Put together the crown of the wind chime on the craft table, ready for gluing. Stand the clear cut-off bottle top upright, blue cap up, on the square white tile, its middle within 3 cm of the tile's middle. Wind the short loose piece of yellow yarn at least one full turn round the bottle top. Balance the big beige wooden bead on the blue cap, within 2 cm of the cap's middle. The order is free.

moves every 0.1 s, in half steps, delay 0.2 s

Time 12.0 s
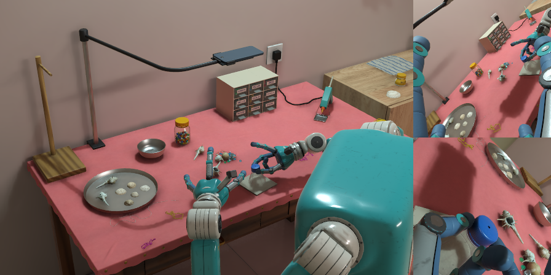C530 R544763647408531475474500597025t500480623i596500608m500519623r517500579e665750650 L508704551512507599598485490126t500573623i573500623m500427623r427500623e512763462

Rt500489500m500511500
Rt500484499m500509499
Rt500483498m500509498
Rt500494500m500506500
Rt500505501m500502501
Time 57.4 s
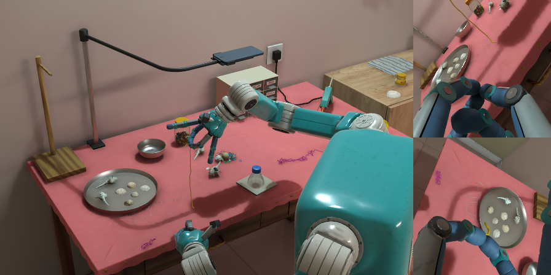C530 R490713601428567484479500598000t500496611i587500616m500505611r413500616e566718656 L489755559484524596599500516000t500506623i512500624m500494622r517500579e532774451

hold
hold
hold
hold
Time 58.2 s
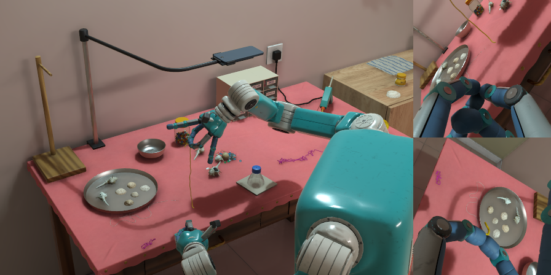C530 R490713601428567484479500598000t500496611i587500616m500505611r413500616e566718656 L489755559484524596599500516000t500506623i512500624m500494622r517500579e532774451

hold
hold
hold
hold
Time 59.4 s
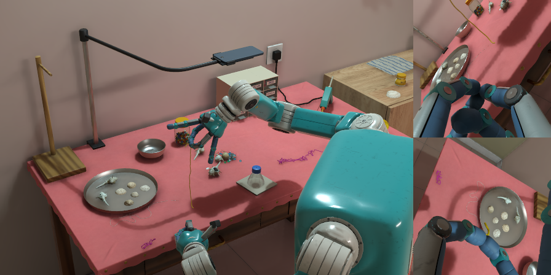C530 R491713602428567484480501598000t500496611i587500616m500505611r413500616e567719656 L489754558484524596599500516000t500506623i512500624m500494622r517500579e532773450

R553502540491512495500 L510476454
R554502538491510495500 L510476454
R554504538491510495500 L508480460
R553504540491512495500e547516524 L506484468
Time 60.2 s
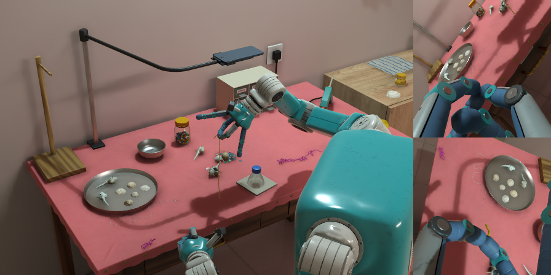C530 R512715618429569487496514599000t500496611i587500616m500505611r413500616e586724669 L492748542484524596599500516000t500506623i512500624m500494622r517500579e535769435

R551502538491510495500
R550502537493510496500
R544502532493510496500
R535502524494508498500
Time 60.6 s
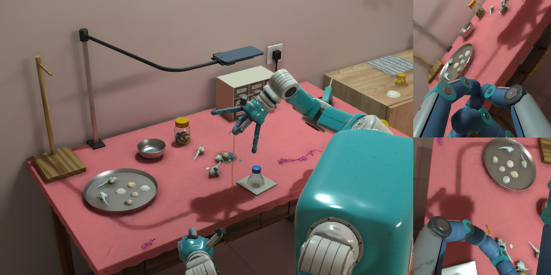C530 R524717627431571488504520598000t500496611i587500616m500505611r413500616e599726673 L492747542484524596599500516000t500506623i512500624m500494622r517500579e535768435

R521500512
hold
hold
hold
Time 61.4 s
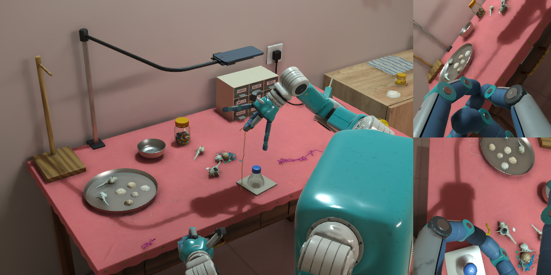C530 R531718633431572489510524597000t500496611i587500616m500505611r413500616e609727675 L492747542484524596599500516000t500506623i512500624m500494622r517500579e535768435

hold
hold
hold
hold
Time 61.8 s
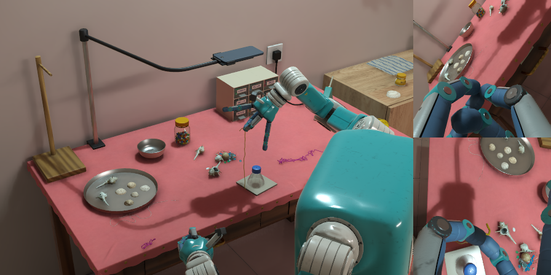C530 R531718633431572489510524597000t500496611i587500616m500505611r413500616e609727675 L492747542484524596599500516000t500506623i512500624m500494622r517500579e535768435

hold
hold
hold
hold
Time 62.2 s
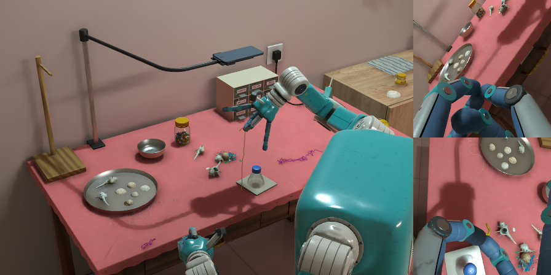C530 R531718633431572489510524597000t500496611i587500616m500505611r413500616e609727675 L492747542484524596599500516000t500506623i512500624m500494622r517500579e535768435

hold
hold
hold
hold
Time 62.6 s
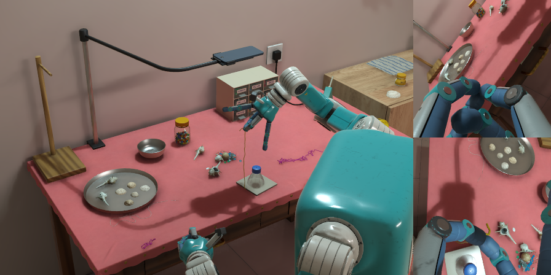C530 R531718633431572489510524597000t500496611i587500616m500505611r413500616e609727675 L492747542484524596599500516000t500506623i512500624m500494622r517500579e535768435

hold
hold
hold
hold
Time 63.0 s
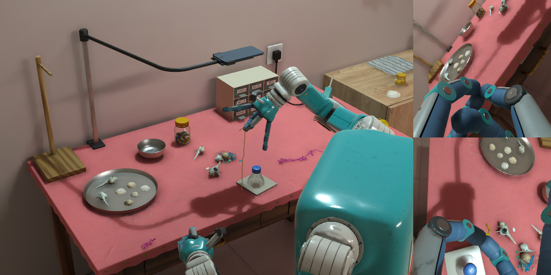C530 R531718633431572489510524597000t500496611i587500616m500505611r413500616e609727675 L492747542484524596599500516000t500506623i512500624m500494622r517500579e535768435

hold
hold
R509504508
R518510515
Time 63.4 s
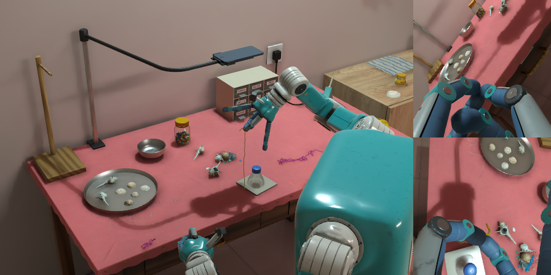C530 R531718633431572489510524597000t500496611i587500616m500505611r413500616e609727675 L492747542484524596599500516000t500506623i512500624m500494622r517500579e535768435

R526516522498500499500
R530522520497504497500
R534528513491510492500e538526493
R536528507486516488500
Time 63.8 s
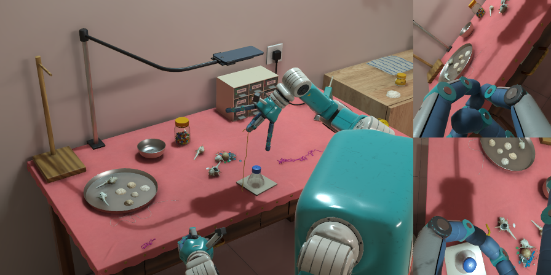C530 R534720636432572489510524596000t500496611i587500616m500505611r413500616e615729675 L492747542484524596599500516000t500506623i512500624m500494622r517500579e535768435

R537522505482522487500
R539516509480526486500
R534512518482526485500
R528510526482526485500
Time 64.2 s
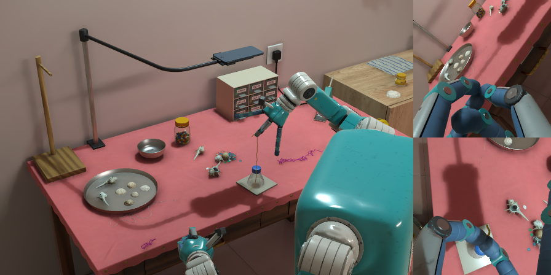C530 R542726638436576489523533592000t500496611i587500616m500505611r413500616e622733673 L492747542484524596599500516000t500506623i512500624m500494622r517500579e535768435

R521512531482528485500e531490503
R516518534483528486500e540478505
R509520536483528486500e530484502
R502522538483530486500
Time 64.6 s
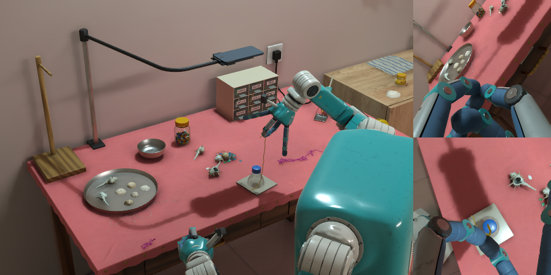C530 R548730643443581490545541579000t500496611i587500616m500505611r413500616e629733673 L492747542484524596599500516000t500506623i512500624m500494622r517500579e535768435

R493524536485530487500
R486524532486530486500
R478524526486530486500
R473524522488530487500
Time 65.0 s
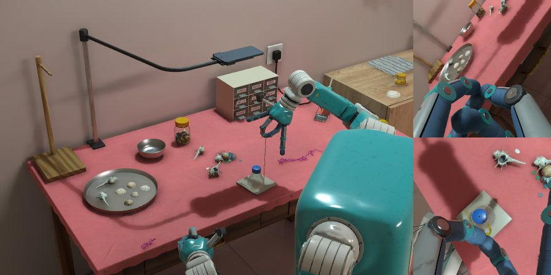C530 R549735652449586491565545561000t500496611i587500616m500505611r413500616e633731674 L492747542484524596599500516000t500506623i512500624m500494622r517500579e535768435

R469526515488530487500
R467528508488530487500
R465528502488530487500
R464528493490528487500
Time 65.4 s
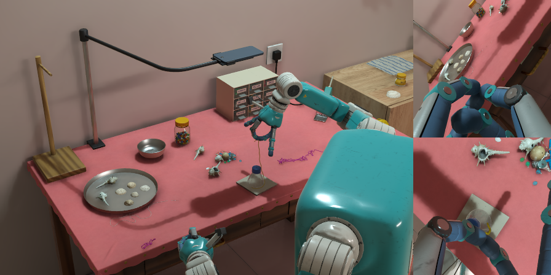C530 R543742657457590493582542540000t500496611i587500616m500505611r413500616e627730674 L492747542484524596599500516000t500506623i512500624m500494622r517500579e535768435

R466526482493522489500e454504498
R471524475495516490500e463494500
R477524468499510492500e467498499
R483522462500504494500
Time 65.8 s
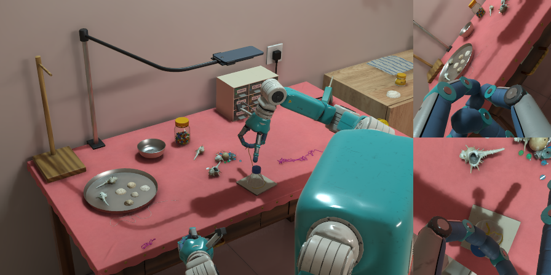C530 R535748655465594494592535519000t500496611i587500616m500505611r413500616e617732674 L492747542484524596599500516000t500506623i512500624m500494622r517500579e535769435

R491518458500500497500
R499512455
R507510454
R515512455500500503500
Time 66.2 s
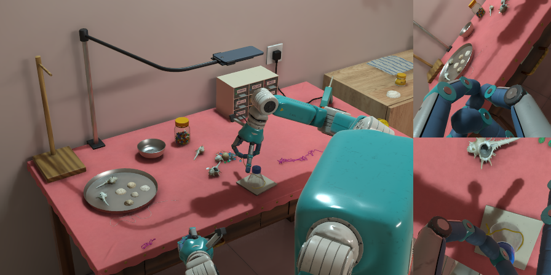C530 R531754647470595494594531515000t500496611i587500616m500505611r413500616e610733673 L492747542484524596599500516000t500506623i512500624m500494622r517500579e535769435

R524512460
R531508463
R539508470
R542508478
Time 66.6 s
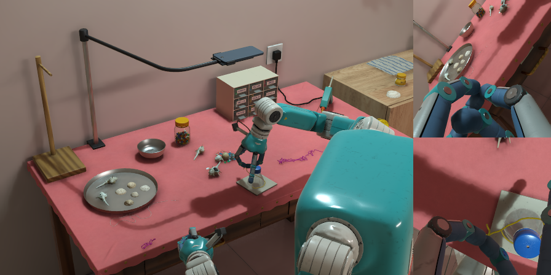C530 R534757638468595495594532515000t500496611i587500616m500505611r413500616e610736672 L492747542484524596599500516000t500506623i512500624m500494622r517500579e535769435

R546508486499500502500
R548508493
R548510502500498503500
R546512507
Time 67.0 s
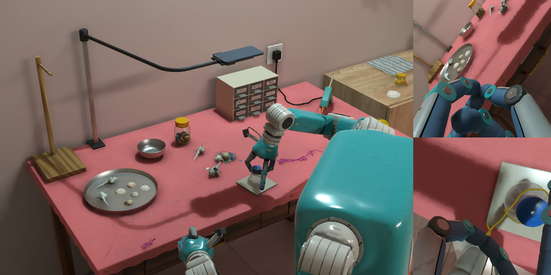C530 R543759633468594495593533515000t500496611i587500616m500505611r413500616e616737672 L492747542484524596599500516000t500506623i512500624m500494622r517500579e535769435

R542514515500500503500e568502494
R539518522499500504500
R534522528499500507500
R527524530498500509500
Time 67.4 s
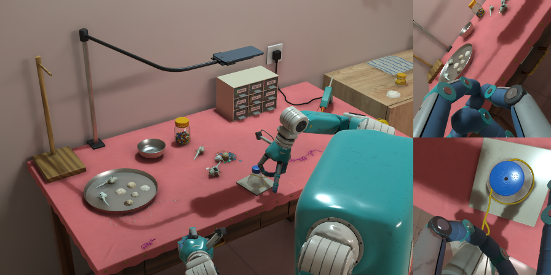C530 R553762634466594494593535515000t500496611i587500616m500505611r413500616e630737672 L492747542484524596599500516000t500506623i512500624m500494622r517500579e535768435

R517524535497500510500
R510522540498500512500
R504520542499496510500
R498518543499490507500
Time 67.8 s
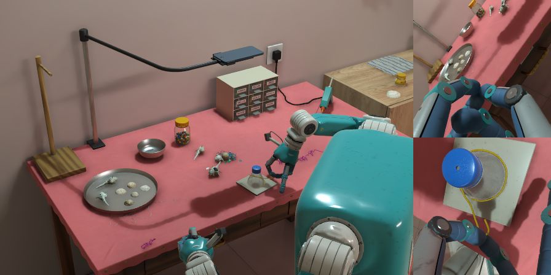C530 R559768641460591492590541514000t500496611i587500616m500505611r413500616e647737668 L492747542484524596599500516000t500506623i512500624m500494622r517500579e535768435

R489514541499480507500
R485510537499470504500
R483508530499466502500
R481506523500466500500
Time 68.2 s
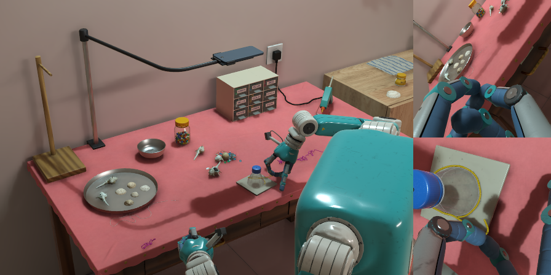C530 R558772650455589488586547521000t500496611i587500616m500505611r413500616e653737665 L492747542484524596599500516000t500506623i512500624m500494622r517500579e535768435

R483504517502470501500
R487502512502476501500
R494498508500486500500
R497498503
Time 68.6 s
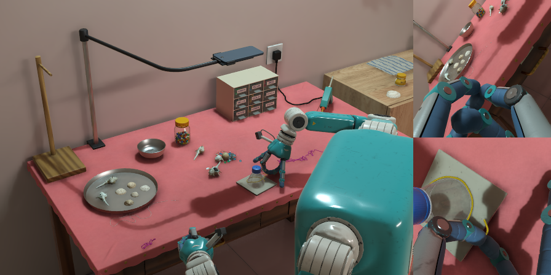C530 R554774656459588477578547542000t500496611i587500616m500505611r413500616e648735668 L492747542484524596599500516000t500506623i512500624m500494622r517500579e535768435

hold
hold
R497498500499492502500
R496498502497484503500
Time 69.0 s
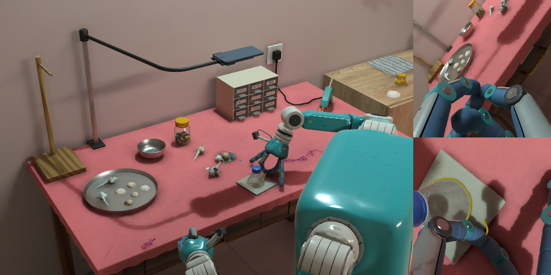C530 R553774657460588475575547547000t500496611i587500616m500505611r413500616e646735669 L492747542484524596599500516000t500506623i512500624m500494622r517500579e535768435

R492498504499476504500
R489500504498472506500
R489500504497470503500
R489498504497470503500
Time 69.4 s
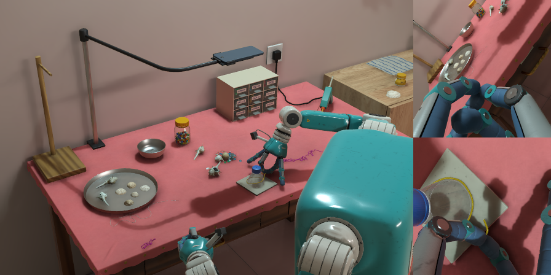C530 R552774657462587469568549554000t500496611i587500616m500505611r413500616e644736669 L492747542484524596599500516000t500506623i512500624m500494622r517500579e535768435

R489498504497470503500
R490498502496470502500
R490498502497474500500
R493496502499480502500
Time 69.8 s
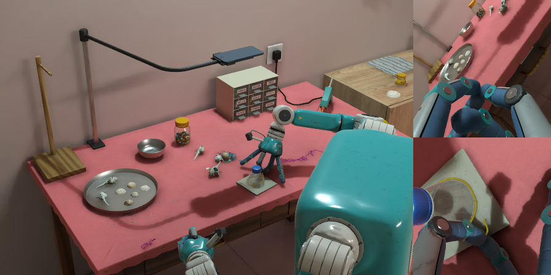C530 R549775658468586459553552567000t500496611i587500616m500505611r413500616e638737670 L492747542484524596599500516000t500506623i512500624m500494622r517500579e535768435

R497496500
hold
R500498500500500500500
hold
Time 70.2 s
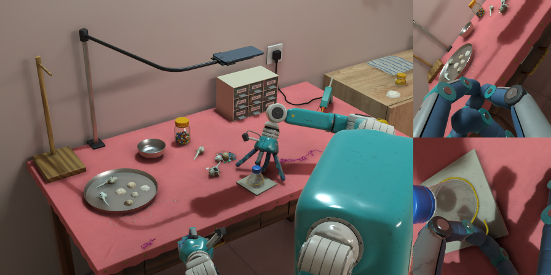C530 R548775658474585454542553573000t500496611i587500616m500505611r413500616e633737671 L492747542484524596599500516000t500506623i512500624m500494622r517500579e535768435

hold
Rt500502498i501500499m500497497r499500499
Rt500496499i504500497m500503499r496500497
Rt500491500i507500495m500508500r495500496
Rt500490501m500509501r494500495
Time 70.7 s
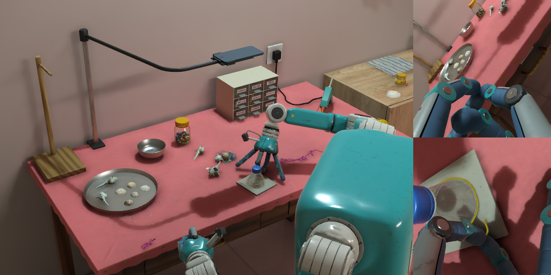C530 R548775658474585453542553573000t500495611i587500616m500505611r413500616e633737671 L492747542484524596599500516000t500506623i512500624m500494622r517500579e535768435

R501498498t500493501i504500497r495500495
Ri503500497r495500495
Ri503500497
Ri503500497
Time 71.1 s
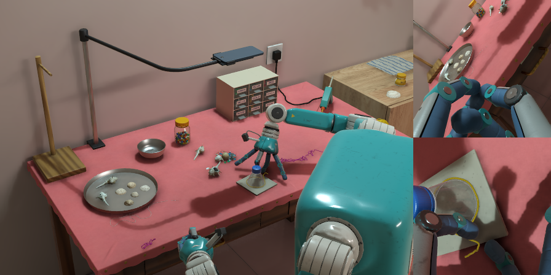C530 R548775658474585454542553573015t500486611i592500613m500514611r407500611e633737671 L492747542484524596599500516000t500506623i512500624m500494622r517500579e535768435

Rr499500500
Ri504500497
hold
hold
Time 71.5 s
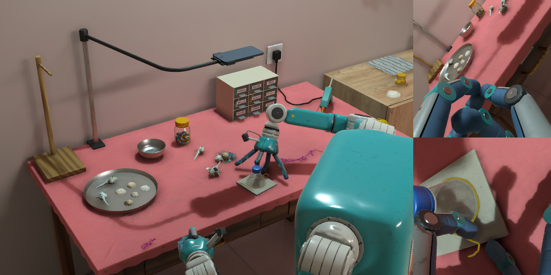C530 R548775658474585454542553573016t500485611i591500613m500514611r403500608e633737671 L492747542484524596599500516000t500506623i512500624m500494622r517500579e535768435

R504490508i503500497
R507482516i503500497
R510474519r500500499
R510464519i502500498
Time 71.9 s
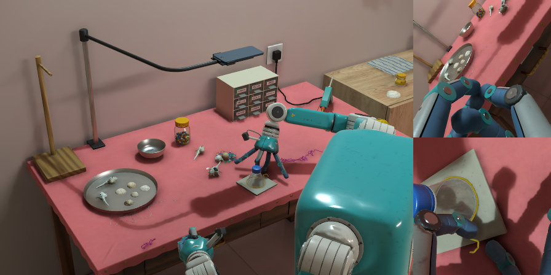C530 R548774659474585453542553573016t500485611i594500611m500514611r404500609e633737671 L492747542484524596599500516000t500506623i512500624m500494622r517500579e535768435

R505446512r499500499
R500430506r497500497
R499426502i502500498r497500497
R500432500r497500497
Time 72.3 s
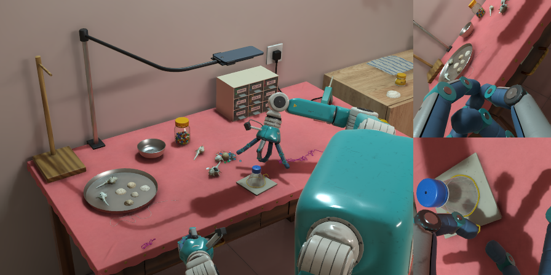C530 R550764662474585454542553573016t500485611i593500612m500514611r406500611e634732673 L492747542484524596599500516000t500506623i512500624m500494622r517500579e535768435

R500458500
Ri502500498
hold
Ri502500498
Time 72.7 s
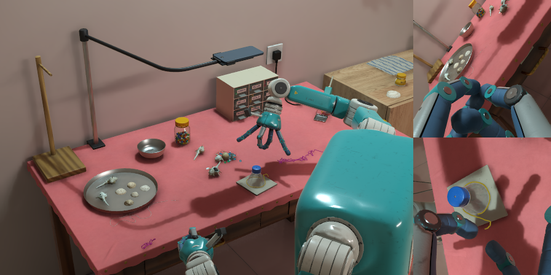C530 R549753663474585454542553573016t500485611i592500612m500514611r406500611e633726675 L492747542484524596599500516000t500506623i512500624m500494622r517500579e535768435

R501498498502498501500
R500498494505496507500
R496496492510494513500
R496494489513492519500
R496494486518490523500e522514492
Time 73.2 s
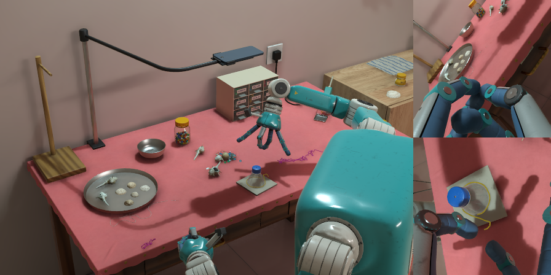C530 R549754662473585455540553575016t500485611i590500614m500514611r406500611e633726675 L492747542484524596599500516000t500506623i512500624m500494622r517500579e535768435

R496494486518490525500
R494496485518490525500
R494496485518490525500
R494496485518488525500
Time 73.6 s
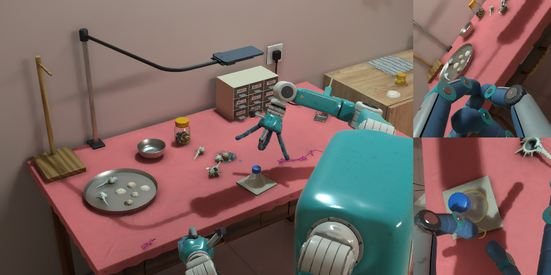C530 R548753660462584462526549583016t500485611i590500614m500514611r406500611e637729674 L492747542484524596599500516000t500506623i512500624m500494622r517500579e535769435

R496494486518488525500
R496494486518490525500
R494496485518490525500
R494496485518488525500
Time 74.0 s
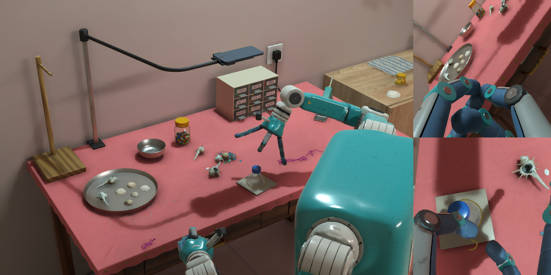C530 R546752657448580470510541591016t500485611i590500614m500514611r406500611e642732671 L492747542484524596599500516000t500506623i512500624m500494622r517500579e535768435

R494496485519488527500
R494496485519490527500
R496496486518490525500
R496496486518490525500
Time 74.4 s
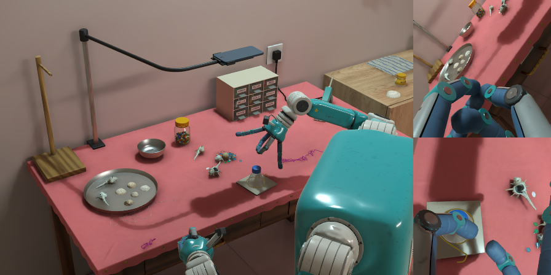C530 R544751654435572476495528596016t500485611i590500614m500514611r406500611e647737668 L492747542484524596599500516000t500506623i512500624m500494622r517500579e535768435

R493496486518490525500
R493498486518488525500
R495504488516490521500
R496510489513492516500
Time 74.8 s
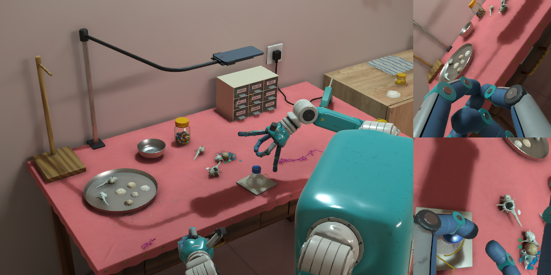C530 R543751651424562480484512598016t500485611i590500614m500514611r406500611e651743663 L492747542484524596599500516000t500506623i512500624m500494622r517500579e535768435

R495520493507496511500
R495522496
R500514497500500500500
hold
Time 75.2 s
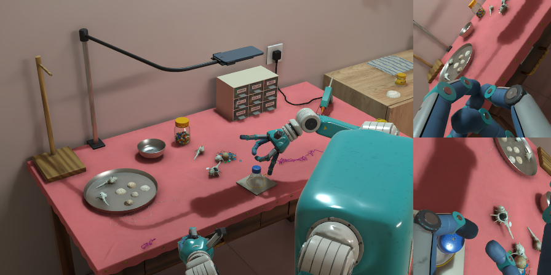C530 R541753649418553480477500597016t500485611i590500614m500514611r406500611e654748658 L492747542484524596599500516000t500506623i512500624m500494622r517500579e535768435

hold
R500498500
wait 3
R500500500
R500502500
R500502500
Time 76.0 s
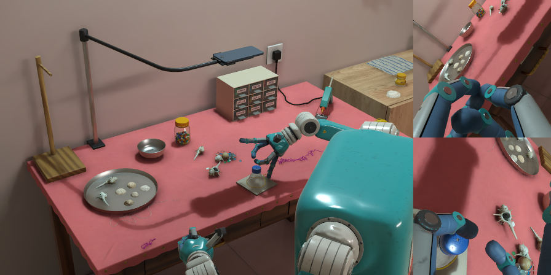C530 R541755648418553480477500597016t500485611i590500614m500514611r406500611e654749658 L492747542484524596599500516000t500506623i512500624m500494622r517500579e535768435

R503502500
R503502500
R501502498r498500499
R500504500r498500498
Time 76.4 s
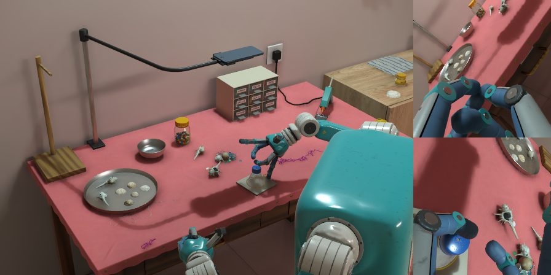C530 R541756648418553480477500597016t500485611i590500614m500514611r406500611e654749657 L492747542484524596599500516000t500506623i512500624m500494622r517500579e535768435

R500498500
hold
Rr496500496
hold
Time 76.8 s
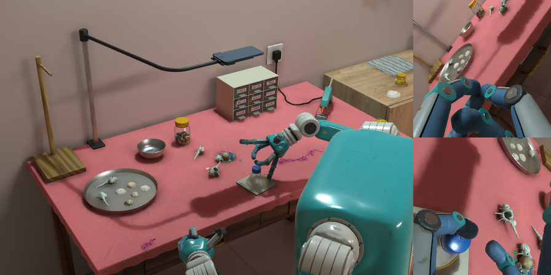C530 R541756649418554480477500597016t500485611i590500614m500514611r406500611e654749658 L492747542484524596599500516000t500506623i512500624m500494622r517500579e535768435

hold
Rr496500497
R499498502
R496498505
R492498509499498502500
R487496515500496503500r498500498
